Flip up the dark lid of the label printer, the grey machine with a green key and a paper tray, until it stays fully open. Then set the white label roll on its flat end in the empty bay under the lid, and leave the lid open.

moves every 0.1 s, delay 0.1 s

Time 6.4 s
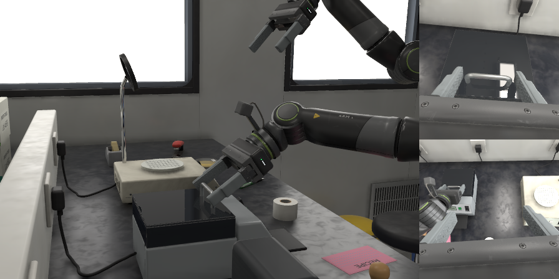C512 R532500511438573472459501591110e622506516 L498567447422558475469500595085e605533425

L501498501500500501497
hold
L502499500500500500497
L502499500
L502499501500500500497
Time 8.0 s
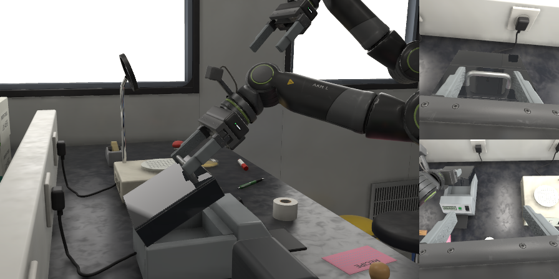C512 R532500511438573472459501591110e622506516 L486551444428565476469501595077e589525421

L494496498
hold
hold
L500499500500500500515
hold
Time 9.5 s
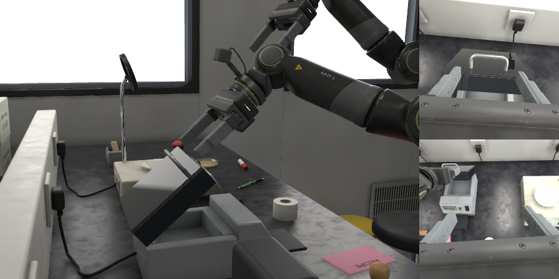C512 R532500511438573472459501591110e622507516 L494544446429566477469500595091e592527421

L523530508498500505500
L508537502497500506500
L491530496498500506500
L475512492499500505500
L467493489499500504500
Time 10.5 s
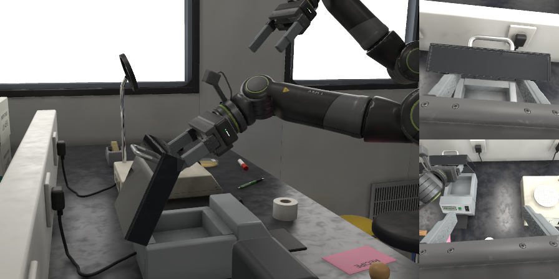C512 R532500511438573472459501591110e622507516 L479550441419553473469500595091e590526422

L467493489
L470499490500500501500
L476503492
L482504494
L487503495
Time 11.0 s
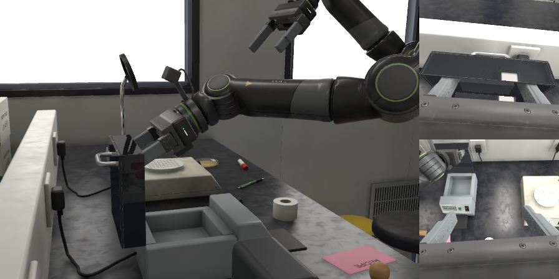C512 R532500511438573472460501591110e622507516 L461549436418551473469500595091e575514422

L490502496
L494501498
L499500499
hold
hold
L502498500
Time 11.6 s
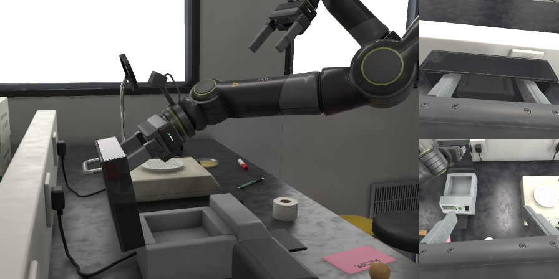C512 R532500511438573472459501591110e622507516 L457551434418551473469500595091e570509425

hold
hold
L513493503
L525487508
L537483513499501499500
L543481516498503498500
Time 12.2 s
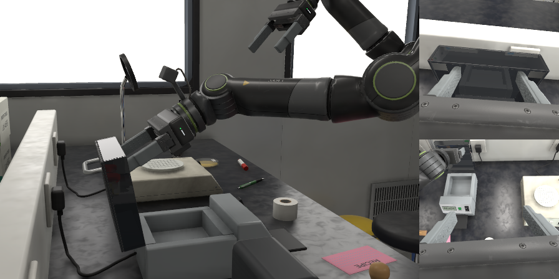C512 R532500511438573472459501591110e622507516 L463548436418551473469500595091e575514422

L540488520497506494500
L532496523495509490500
L525502523494511488500
L522505522494512488500
L521505522494513488500
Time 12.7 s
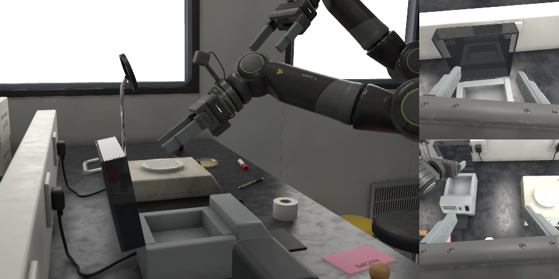C512 R532500511438573472459501591110e622507516 L481545448423561481485511598091e586523422

L522504522495514488500
L523504522495514489500
L523506523496514490500
L523506523497514490500
L523507522497515490500
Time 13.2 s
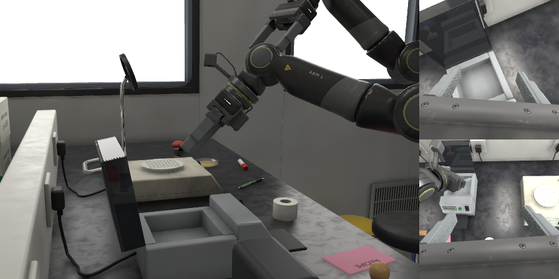C512 R532500511438573472459501591110e622507516 L492548460434575494515520597091e589525425

L524508523497515491500
L525509523497515492500
L526510523498516492500
L526510523499517492500
L526511523499517493500
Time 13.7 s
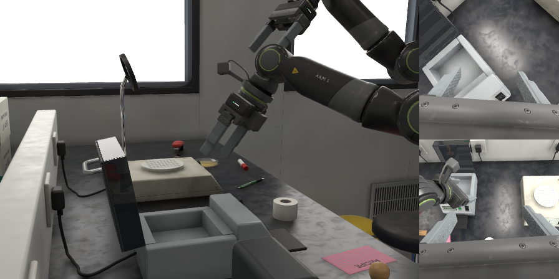C512 R532500511438573472459501591110e622507516 L505554472448585507546520587091e593527430

L526513523499516493500
L526514523500516494500
L526515523501517495500
L527515523501518495500
L528516523501517495500
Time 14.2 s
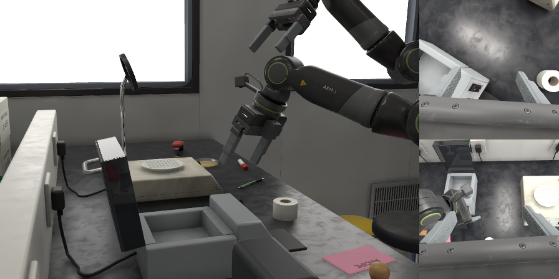C512 R532500511438573472459501591110e622506516 L518562485463590522573514567091e599529434

L528516522502517496500
L527516522503517496500
L527517522504518497500
L528517522504518497500
L528517522504517498500
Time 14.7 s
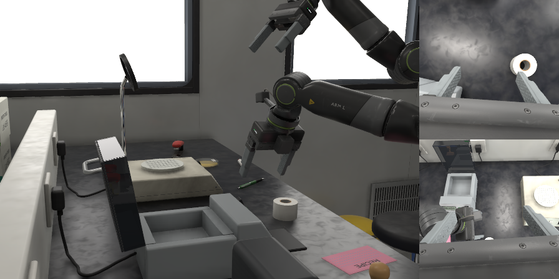C512 R532500511438573472459501591110e622506516 L533571497479591536592505540091e605531437

L527516522505517498500
L527515520505516499500
L525513518505515499500
L520510514504512499500
L513507509503508500500
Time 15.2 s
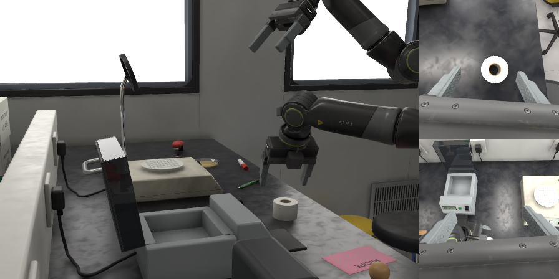C512 R532500511438573472459501591110e622506516 L546580508495588548599500510091e611532441

L507503505502504500500
hold
hold
hold
L501511502500500500497
L501523503
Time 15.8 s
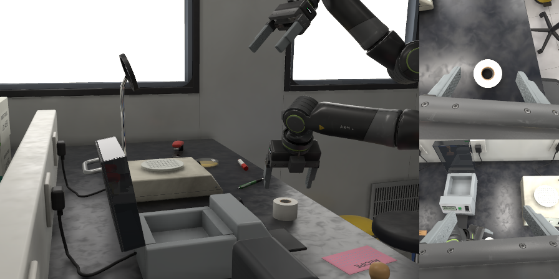C512 R532500511438573472459501591110e622506516 L549582510497587550600500505091e611532441

L501527504
L501524504500500501497
L502520503
L502515503
L501508502
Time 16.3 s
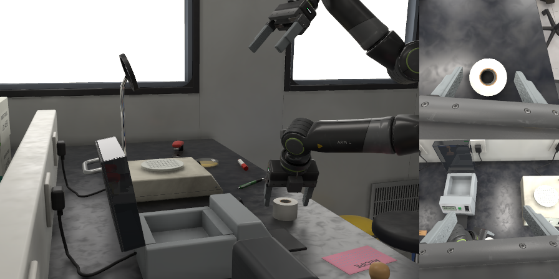C512 R532500511438573472460501591110e622506516 L549595512497587550600500505085e609531443

hold
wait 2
L502499500500500500496
hold
L502499500500500500496
hold
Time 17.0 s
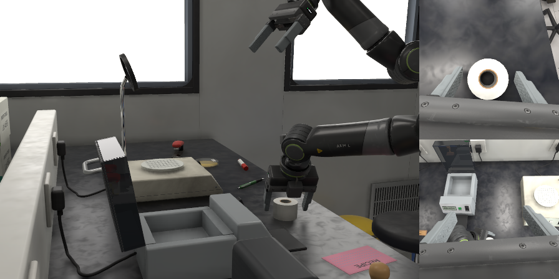C512 R532500511438573472459501591110e622506516 L549597513497587550600500505085e608530443

L501499500500500500496
hold
L501499500500500500496
hold
hold
L501499500500500500496
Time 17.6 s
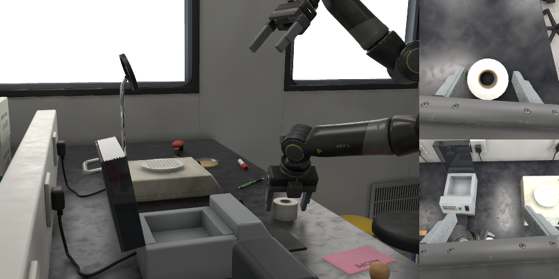C512 R532500511438573472459501591110e622506516 L549597513497587550600500505077e608530443

hold
L501499500500500500496
hold
L502499499500500500496
hold
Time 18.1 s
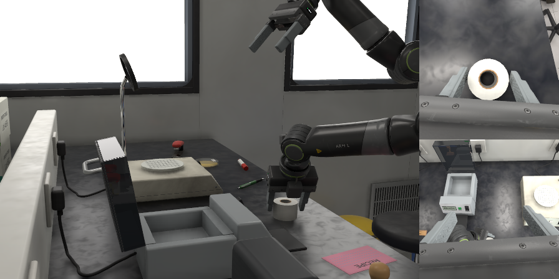C512 R532500511438573472459501591110e622506516 L549597513498587550600500505069e608530443

L501499500500500500496
hold
L501498500500500501496
hold
L502499500500500500496
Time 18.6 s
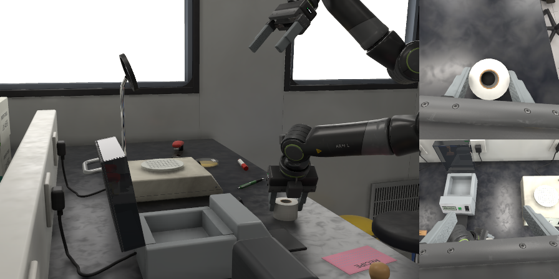C512 R532500511438573472459501591110e622506516 L548597512497587550600500505059e608530443

hold
L501499500500500500496
L501497500500499500500
L499487498500496500500
L496475495500492500500
L493463493500488500500
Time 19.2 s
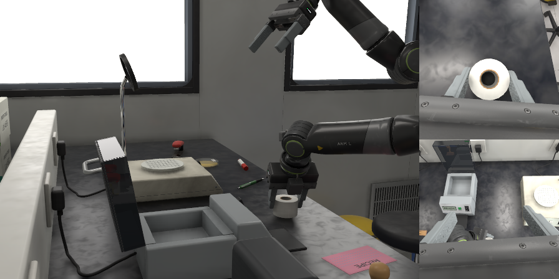C512 R532500511438573472459501591110e622506516 L548594512495587550600500510059e609531443

L491455490500485500500
L487454487500483500500
L484459484500483500500
L480467480500483500500
L478474477500482500500
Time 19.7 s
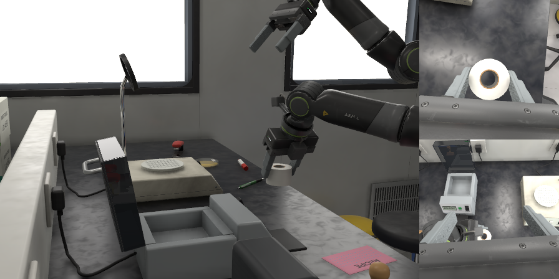C512 R532500511438573472459501591110e622506516 L541571505481587546592500538059e613533440

L475480473500482500500
L473485470500482501500
L471490468499483501500
L470493467499483500500
L470494466500482500500
